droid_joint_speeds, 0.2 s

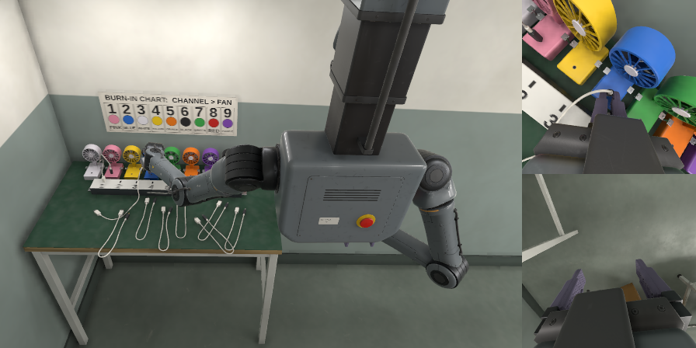R joints -25 26 -33 127 70 -96 -30, 220 -234 26, 0 0 -100, 0 -100 0, 94. L joints 30 29 17 47 -23 -50 24, 621 639 64, 48 24 -84, 47 -88 1, 11. Torso joints 498. Base. Camera -706 292 1133, 77 -9 -63, -6 -100 7

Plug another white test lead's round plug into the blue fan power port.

[0.02, 0.00, -0.01, -0.01, -0.01, 0.00, 0.02, 0.00, 0.03, 0.01, -0.01, -0.04, 0.01, 0.01, -0.01, 1.00, 0.000, 0.000, 0.000, 0.00]
